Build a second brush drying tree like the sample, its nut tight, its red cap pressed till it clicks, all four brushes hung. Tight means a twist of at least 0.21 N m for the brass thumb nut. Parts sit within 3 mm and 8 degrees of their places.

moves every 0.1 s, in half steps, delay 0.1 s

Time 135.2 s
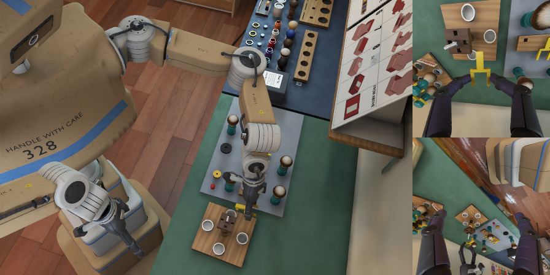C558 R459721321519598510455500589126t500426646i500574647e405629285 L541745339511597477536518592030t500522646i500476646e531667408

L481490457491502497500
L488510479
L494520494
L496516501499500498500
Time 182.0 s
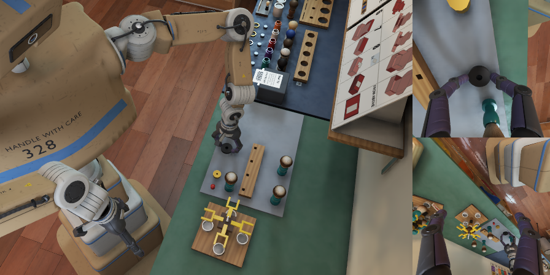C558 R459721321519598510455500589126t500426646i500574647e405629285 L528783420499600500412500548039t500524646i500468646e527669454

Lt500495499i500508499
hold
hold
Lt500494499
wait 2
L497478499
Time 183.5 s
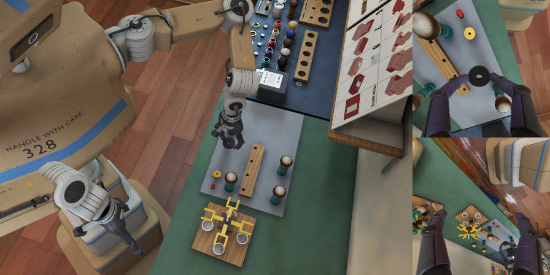C558 R459721321519598510455500589126t500426646i500574647e405629285 L528758407500600499434500575037t500523646i500469646e529661451

L494464415500566500500
L493466416500566500500
L492468419500564500500
L493466416500566500500
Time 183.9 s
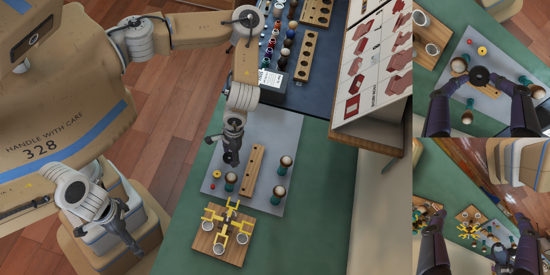C558 R459721321519598510455500589126t500426646i500574647e405629285 L528751388500600500479500598037t500523646i500469646e533658434

Re503504501 L493466416500566500500e504466411
L493466416500564500500e498462413
L494466418500564500500e492470419
L493466416500566500500
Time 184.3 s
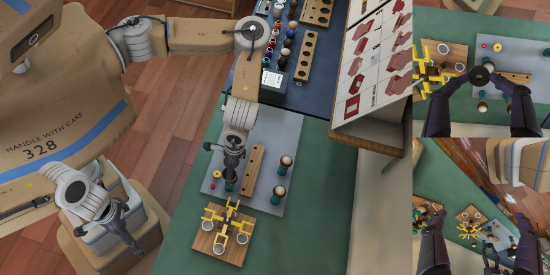C558 R459721321519598510455500589126t500426646i500574647e405629285 L527744370500600500528500596037t500523646i500469646e533651415

L494466415499566498500
L494466415499566498500
L494468418499566498500
L492470423499560498500
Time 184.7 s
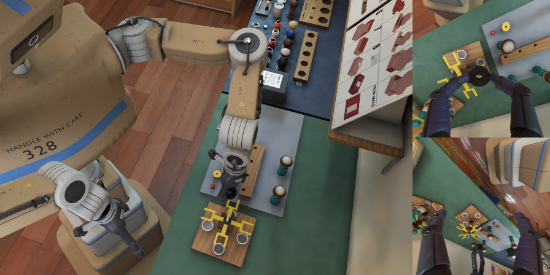C558 R459721321519598510455500589126t500426646i500574647e405629285 L526737351500600500571500570037t500523646i500469646e528646398

L494474432499554498500
L494494458500536500500
L495512482500516500500
L497512495497506499500
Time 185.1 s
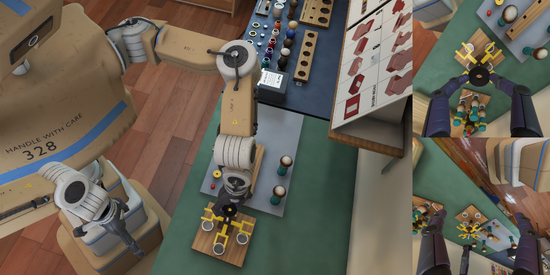C558 R459721321519598510455500589126t500426646i500574647e405629285 L526735339500600501590500543037t500523646i500469646e523645388

hold
hold
hold
hold
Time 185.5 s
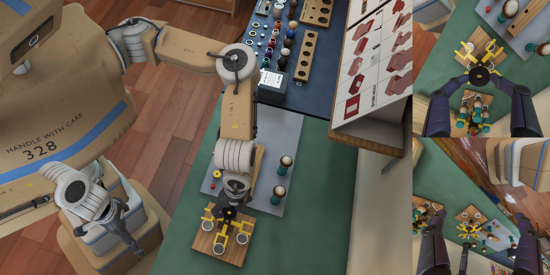C558 R459721321519598510455500589126t500426646i500574647e405629285 L526736338500600499591500542037t500523646i500469646e524646389

hold
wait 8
L497508502503500501500
L497520502
L496524501
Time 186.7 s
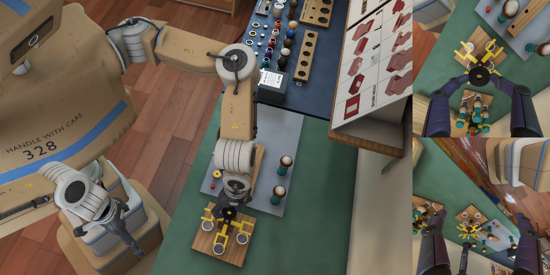C558 R459721321519598510455500589126t500426646i500574647e405629285 L526739339500600501591500542037t500523646i500469646e523647388

L496520501
L496516501
L497512502
L497508502
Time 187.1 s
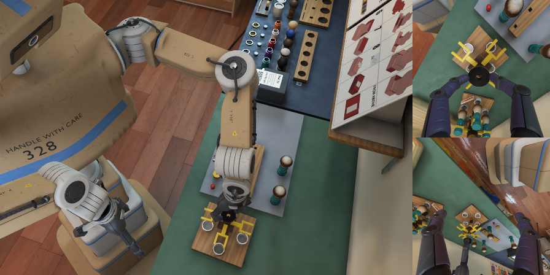C558 R459721321519598510455500589126t500426646i500574647e405629285 L526743338500600501591500542037t500523646i500469646e523650387

L498506501500500500500
hold
hold
L496498501
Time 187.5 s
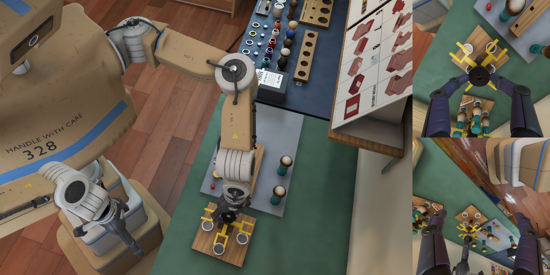C558 R459721321519598510455500589126t500426646i500574647e405629285 L526745338499600501591500542037t500523646i500469646e523651387

hold
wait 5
L497512502e493504490
L497528502
L496526501
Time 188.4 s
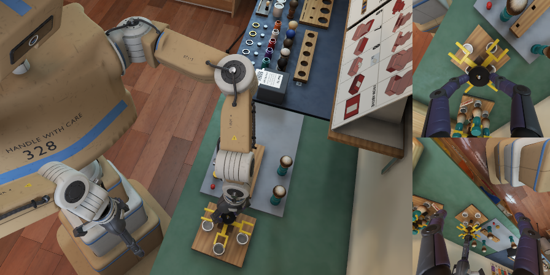C558 R459721321519598510455500589126t500426646i500574647e405629285 L526748338499600501591500542037t500523646i500469646e523652386

L496518501
L498510501
L498508501
L497504502
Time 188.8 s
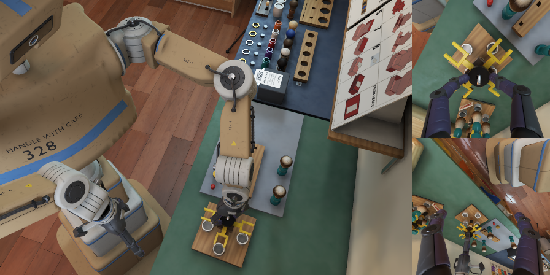C558 R459721321519598510455500589126t500426646i500574647e405629285 L526752338499600501591500542037t500523646i500469646e523655385

hold
hold
L496498501
L496502501
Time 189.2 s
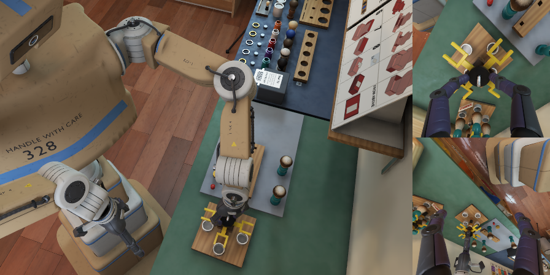C558 R459721321519598510455500589126t500426646i500574647e405629285 L526752338499600501591500542037t500523646i500469646e523655385

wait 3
Lt500498499i500504499
L498496501t500501500i500501500
L498494501t500502500i500498500
L497492502t500504500i500496500
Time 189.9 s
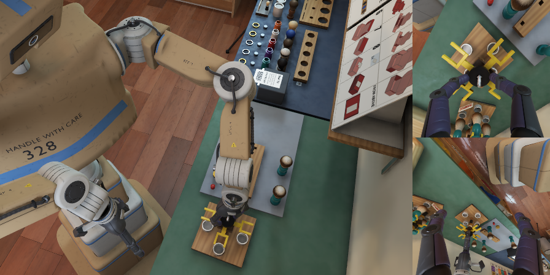C558 R459721321519598510455500589126t500426646i500574647e405629285 L526752338499600501591500542040t500525646i500469646e523655385

L497484502t500511500i500492500
L496474505i500495500
L494470523500494500500t500506499i500500501
L490474547500486500500i500503500
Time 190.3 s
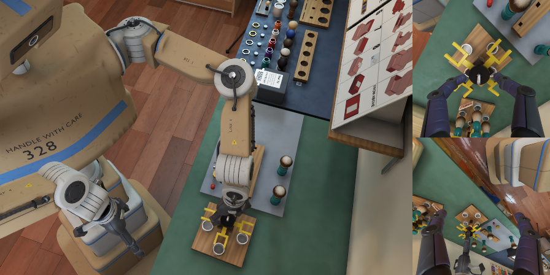C558 R459721321519598510455500589126t500426646i500574647e405629285 L526748341500600501590500543055t500535646i500463647e524652388

L489490574500478500500
L487508597500472500500
L487516607500468500500
L486516605501468502500e522512584
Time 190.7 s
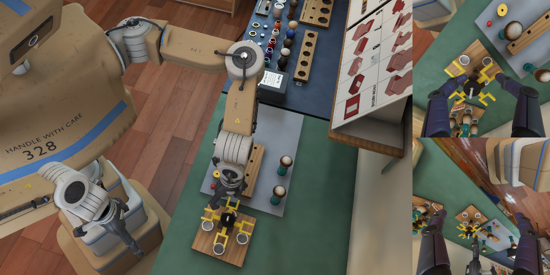C558 R459721321519598510455500589126t500426646i500574647e405629285 L524748357500600500582500558053t500535646i500466647e532653406

L485516604501468502500e517508584
L485518601500470500500
L486534595502472499500
L488550587503474501500
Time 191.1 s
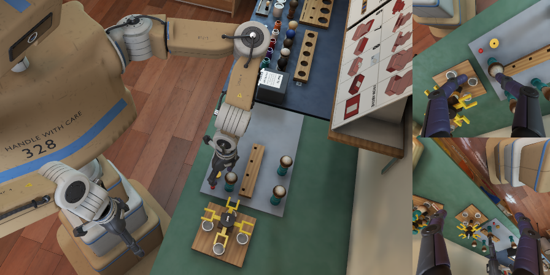C558 R459721321519598510455500589126t500426646i500574647e405629285 L521753379500600499566500575053t500535646i500466647e534657425

L491566563501482502500
L492576539500488500500
L494562521
L496540505
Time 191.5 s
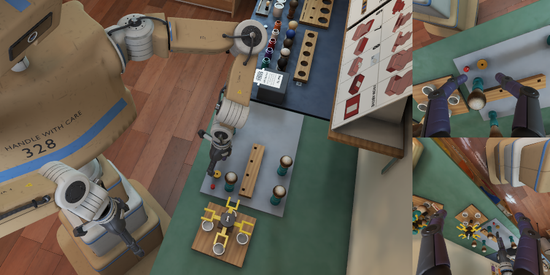C558 R459721321519598510455500589126t500426646i500574647e405629285 L520769391500600501556500583053t500535646i500466647e533665431

L496520501
hold
hold
hold
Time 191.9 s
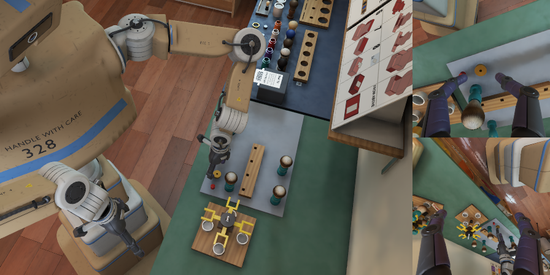C558 R459721321519598510455500589126t500426646i500574647e405629285 L519773392500600500556500583053t500535646i500466647e533667430

hold
hold
L499496498
L498496497
hold
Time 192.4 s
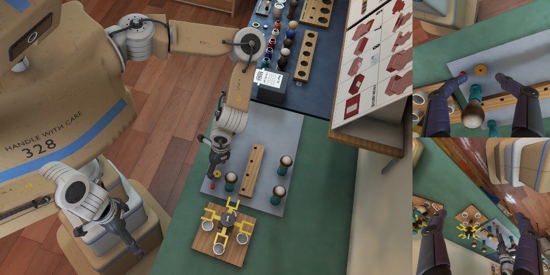C558 R459721321519598510455500589126t500426646i500574647e405629285 L520773391500600500556500583053t500535646i500466647e533667430

hold
L498496501
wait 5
L497514499t500496500i500505500
L497530499
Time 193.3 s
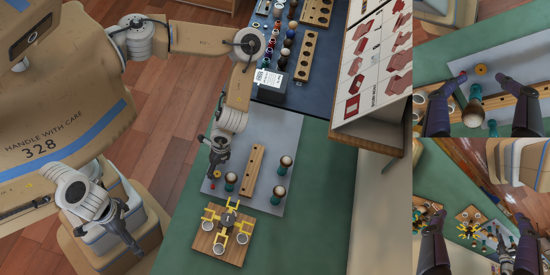C558 R459721321519598510455500589126t500426646i500574647e405629285 L520774391500600500556500583051t500534646i500467647e533668429

L497532499t500496500i500505500
L497528499i500504499
L496524501t500488497i500518495
L496518501t500496500i500507499
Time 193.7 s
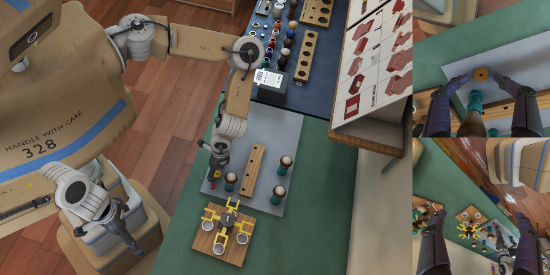C558 R459721321519598510455500589126t500426646i500574647e405629285 L520781391500600500556500583036t500528645i500475645e532672427

L497508499t500488497i500517495
Lt500505502i500491503
Li500489503
Lt500507502i500487503
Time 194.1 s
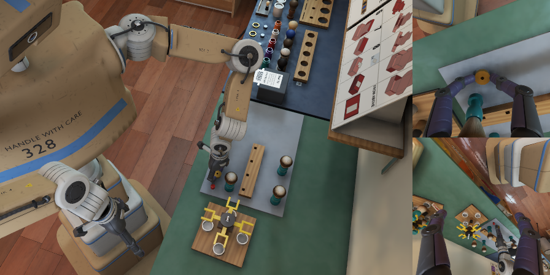C558 R459721321519598510455500589126t500426646i500574647e405629285 L520783391500600500556500583034t500527646i500476646e532673427

Lt500496501i500503501
Lt500495500i500505500
Lt500494500
Lt500494499i500506499
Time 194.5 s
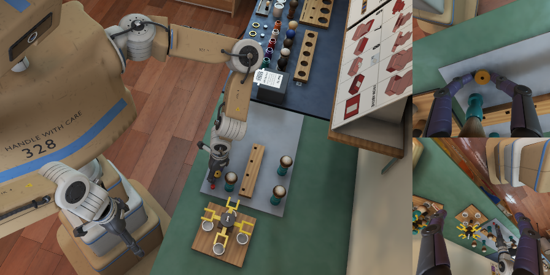C558 R459721321519598510455500589126t500426646i500574647e405629285 L520783391500600500556500583031t500524646i500476647e532673427

Lt500494500i500506500
Lt500494500i500506500
Lt500498499i500503499
Lt500495498i500508497
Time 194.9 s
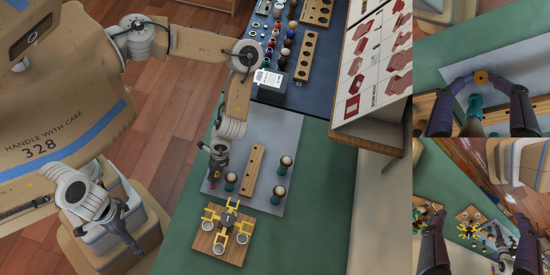C558 R459721321519598510455500589126t500426646i500574647e405629285 L520782391500600500556500583025t500520647i500479647e532673427

Lt500492496i500513495
Lt500491496i500513495
Lt500490496i500514495
Lt500491497
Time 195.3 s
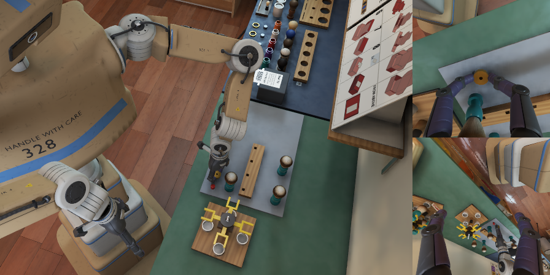C558 R459721321519598510455500589126t500426646i500574647e405629285 L519783391500600500556500583023t500519646i500480646e532673427

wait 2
L498476501
L498454501
L496430501
L497414499500498500500
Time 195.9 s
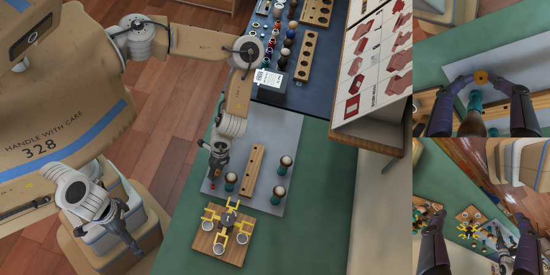C558 R459721321519598510455500589126t500426646i500574647e405629285 L520776391500600500556500583023t500519646i500480646e533668430

L498406487500488500500e506448506
L500408471500476500500
L502420448503458501500
L505438432503444501500
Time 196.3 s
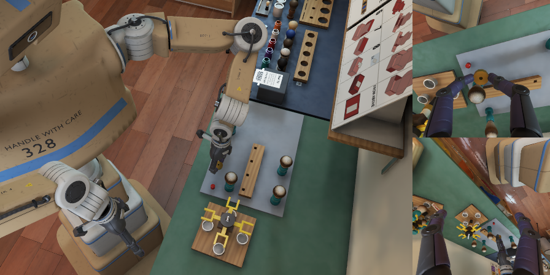C558 R459721321519598510455500589126t500426646i500574647e405628284 L520755385500600499539500592023t500519646i500480646e534658429

L505452425501438502500
L505460425500438500500
Re500502500 L502462427500438500500e494480432
L504462426500436500500e490466430
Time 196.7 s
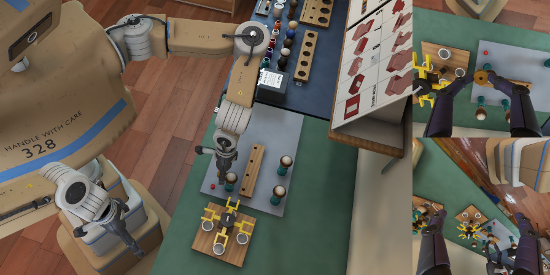C558 R459721321519598510455500589126t500426646i500574647e405629285 L522747370500600500499500600023t500519646i500480646e533654415

L504462426500436500500e483460427
L505462425499438498500e479466432
L505462425499436498500e477478436
L504462426500436500500e474486436
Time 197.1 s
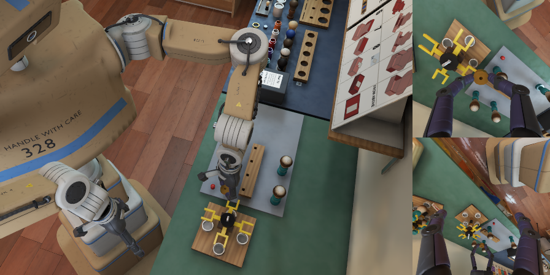C558 R459721321519598510455500589126t500426646i500574647e405629285 L524740354500600500452500588023t500519646i500480646e529647400

L504466433500442500500e470482436
L501472440499448498500e470484443
L501492461499468498500
L500510481499484498500
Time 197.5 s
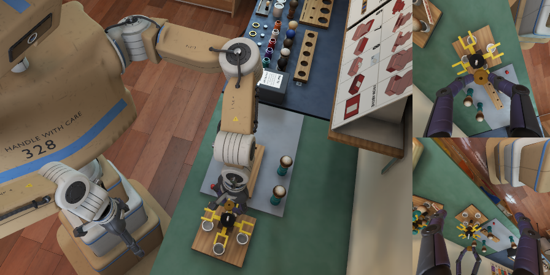C558 R459721321519598510455500589126t500426646i500574647e405628285 L525734339500600500421500561023t500519646i500480646e524644389

L499512496
hold
hold
hold
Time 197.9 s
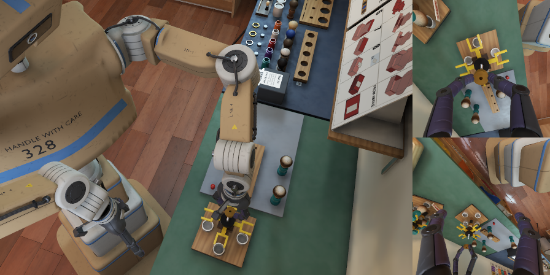C558 R459721321519598510455500589126t500426646i500574647e405628285 L526736338500600500418500558023t500519646i500480646e524646388

hold
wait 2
L495496503
hold
hold
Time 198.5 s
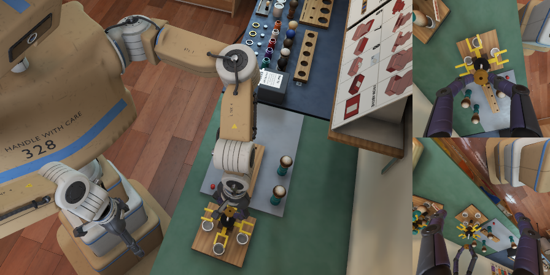C558 R459721321519598510455500589126t500426646i500574647e405629285 L525736338500600500419500558023t500519646i500480646e524646388

hold
L496498501
hold
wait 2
L496506501
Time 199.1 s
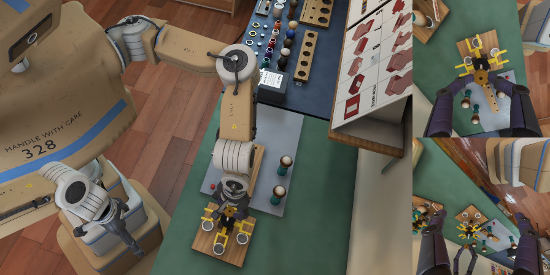C558 R459721321519598510455500589126t500426646i500574647e405629285 L525736338500600500419500558023t500519646i500480646e524646388

L496518501
L496522501
L496520501500500500500
L496516501
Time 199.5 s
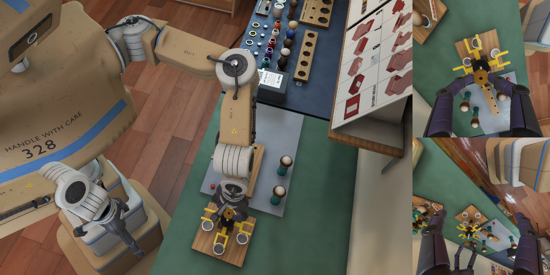C558 R459721321519598510455500589126t500426646i500574647e405629285 L525741338500600500419500558023t500519646i500480646e524649387

L496512501
L497508502
L497506502
hold
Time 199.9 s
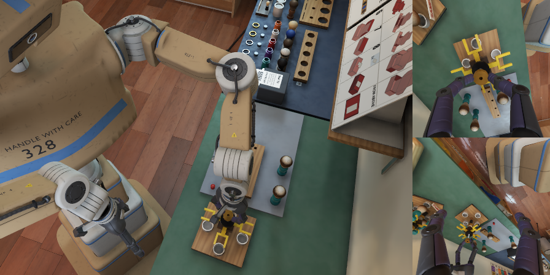C558 R459721321519598510455500589126t500426646i500574647e405628285 L525744338500600500419500558023t500519646i500480646e524651387

hold
hold
L496512501
L496524501
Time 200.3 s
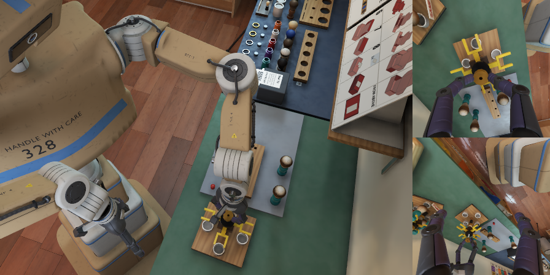C558 R459721321519598510455500589126t500426646i500574647e405628285 L525745338500600500419500558023t500519646i500480646e523652387

L497522502
L497514502
L496506501
hold
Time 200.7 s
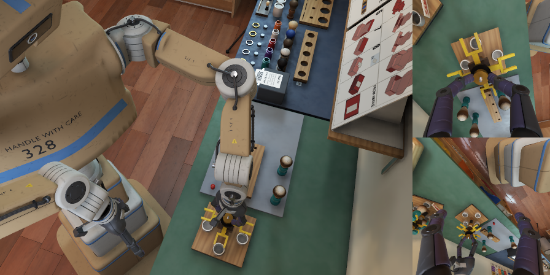C558 R459721321519598510455500589126t500426646i500574647e405628285 L525749338500600500419500558023t500519646i500480646e523654386

hold
L496498501500532500500
L496498501500568500500e493488490
L496498501500594500500
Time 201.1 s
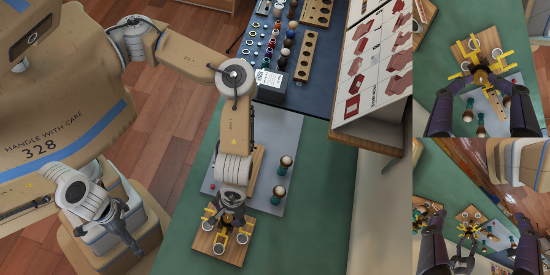C558 R459721321519598510455500589126t500426646i500574647e405628285 L525749338500600500436500577023t500519646i500480646e523653386

L496498501500606500500
L496498501500612500500
L496498501500612500500
L494498502500612500500e496498493
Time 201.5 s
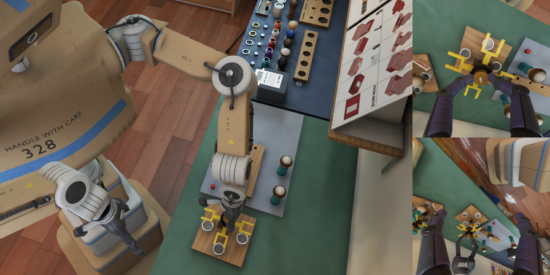C558 R459721321519598510455500589126t500426646i500574647e405628285 L525749338500600500513500599023t500519646i500480646e522649384

L494498502500614500500e497506495
L494498502500614500500e497508495
L494498502502616499500e499506496
L494498502502614499500e499506496
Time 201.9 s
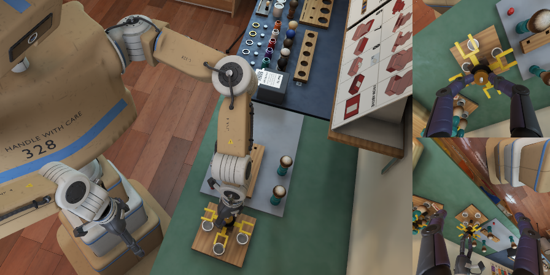C558 R459721321519598510455500589126t500426646i500574647e405628285 L525750338500600500584500555023t500520646i500481646e522650384

L494498502500612500500e497506495
L495498503500612500500
L495498503500614500500e497502495
L497498502500612500500e497508495
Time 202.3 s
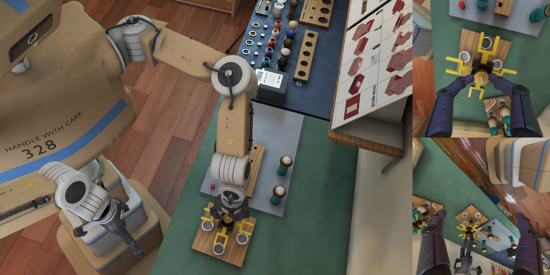C558 R459721321519598510455500589126t500426646i500574647e405629285 L525750338500600500593500462023t500520646i500481646e522649384

L497498502500612500500e497506495
L497496502499614498500e498502497
L497496502499614498500e499506498
L497498502500612500500
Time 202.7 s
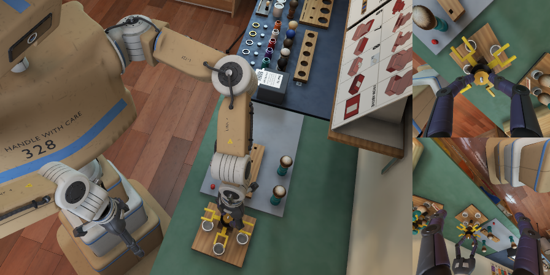C558 R459721321519598510455500589126t500426646i500574647e405628285 L525750338500600500532500405023t500520646i500481646e522650385

L496498501500614500500e496502493
L496496501500614500500e501508497
L496496501500614500500
L496498501499612498500e497500495
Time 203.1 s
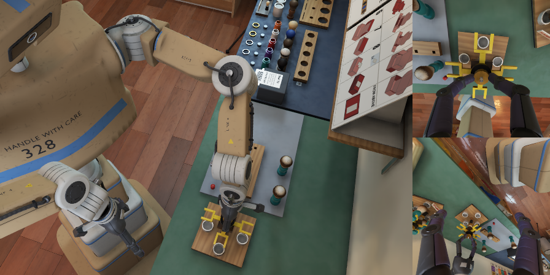C558 R459721321519598510455500589126t500426646i500574647e406628285 L525750338500600500449500414023t500520646i500481646e522649384

L496496501499612498500e499510498
L496496501500616500500
L497498502500610500500
L496496501500592500500
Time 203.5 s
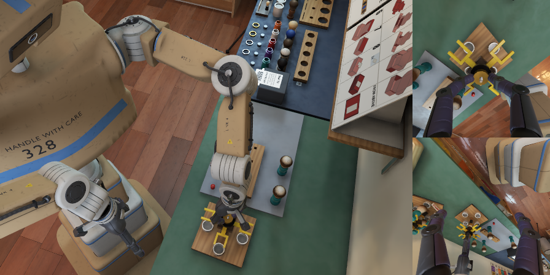C558 R459721321519598510455500589126t500426646i500574647e405629285 L525750338500600500404500473023t500520646i500480646e521648384

L496496501500570500500
L497496502500540500500
L497496502500514500500
hold
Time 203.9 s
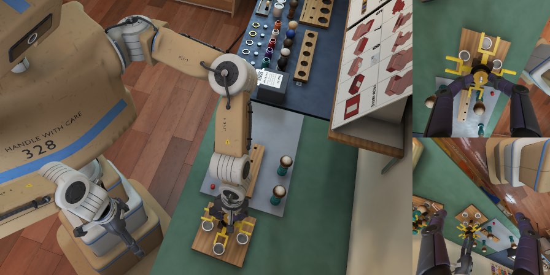C558 R459721321519598510455500589126t500426646i500574647e405629285 L525750338500600500400500506023t500519646i500480646e520646383

hold
L496498501500496500500t500496499i500507498
L496498501500492500500t500499500i500501500
L497496502500486500500t500502500i500498500
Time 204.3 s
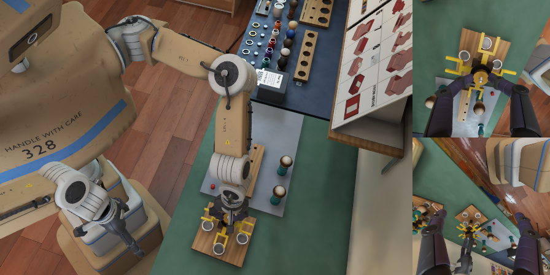C558 R459721321519598510455500589126t500426646i500574647e405629285 L525750338500600500400500503024t500520646i500479646e520646383

L497496502500472500500t500504500i500496500
L496498501500448500500t500505500i500496500
L497498502500424500500
L498498501500404500500
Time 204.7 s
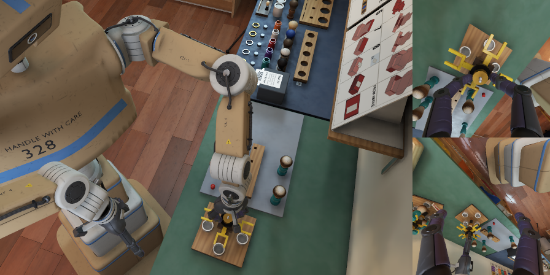C558 R459721321519598510455500589126t500426646i500574647e405629285 L525750338499600500406499466033t500525646i500475647e522649384

L498496501500392500500t500501500
L497496502502392499500t500501500
L497498502502392499500t500501500
L497498499500390500500
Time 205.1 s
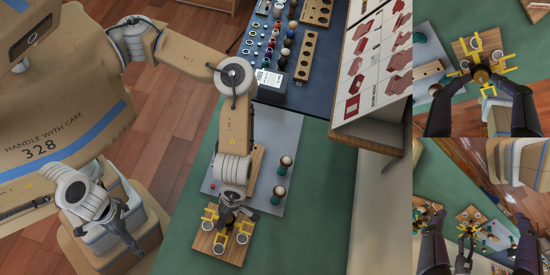C558 R459721321519598510455500589126t500426646i500574647e405629285 L525750338500600500461500408035t500526646i500474647e523653386

L496496501500392500500
L497496502500392500500
L497498502502388499500e495510496
L496498501502390499500
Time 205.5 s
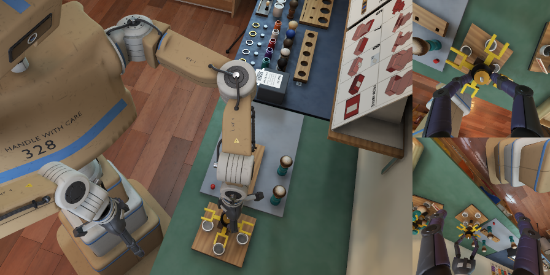C558 R459721321519598510455500589126t500426646i500574647e405629285 L525750338500600500543500410035t500526646i500474647e524657387

L497496499500392500500e497502492
L497496502500390500500e497496495
L496496501500390500500e496496493
L496496501500390500500e497502492
